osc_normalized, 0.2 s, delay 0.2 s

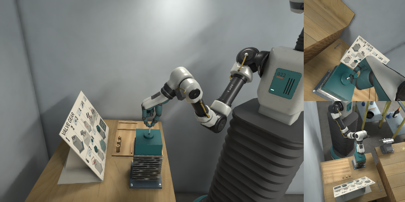R 509 -290 283, 0 0 -100, 81 -59 0, 0, tips 15 38 124, 17 57 125, 7 45 62, -10 43 56, -22 42 51. Base. Camera 942 199 698, -60 -68 -43, -77 63 8

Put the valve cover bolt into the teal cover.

[0.000, -0.002, -0.001, 0.000, 0.000, 0.000, 0.99, 0.000, 0.000, 0.000, 0.000, 0.000, 0.000, 0.000, 0.000, 0.000, 0.000, 0.000, 0.000, 0.000, 0.000, 0.000, 0.000, 0.000, 0.000]
